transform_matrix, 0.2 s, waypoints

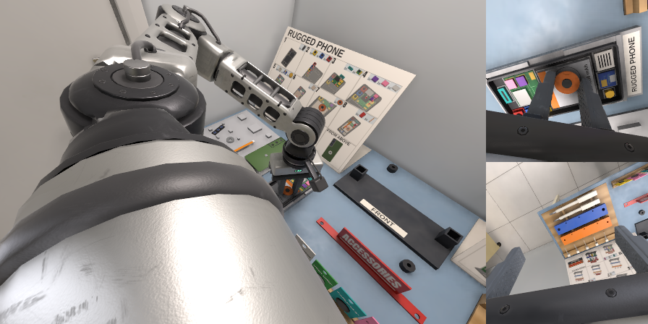R 273 -296 521, 0 0 -100, 0 100 0, 110. L 307 309 39, 0 0 -100, -95 30 0, 29. Base. Head 66 49. Camera 71 71 507, 26 60 -76, 92 -40 0
right matrix: -1.000 0.001 0.000 0.273 0.001 1.000 0.000 -0.296 0.000 0.000 -1.000 0.521; gripper: 0.110
left matrix: -0.299 -0.954 0.003 0.307 -0.954 0.299 -0.002 0.309 0.001 -0.003 -1.000 0.039; gripper: 0.029
base: 0.000 0.000 0.000
head: 1.158 0.857

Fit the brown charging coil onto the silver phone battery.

left matrix: -0.308 -0.952 0.003 0.306 -0.952 0.307 -0.001 0.310 0.001 -0.003 -1.000 0.035; gripper: 0.027
head: 1.156 0.856
